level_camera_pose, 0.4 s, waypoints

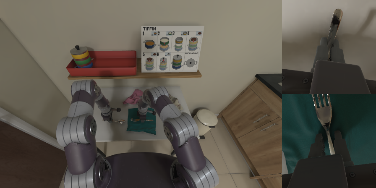R 15 817 437, 1 100 0, 0 0 100, 22. L -250 790 415, 0 100 -2, 0 2 100, 9. Base. Head 0 48. Camera 833, 0 74 67, 100 0 0
R504704359501600500500500600022 L438697354500600498500502600009 B500500500 E500500

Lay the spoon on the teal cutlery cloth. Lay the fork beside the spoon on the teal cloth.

R505698359500600500499500600022 L440697354500600499498501600000
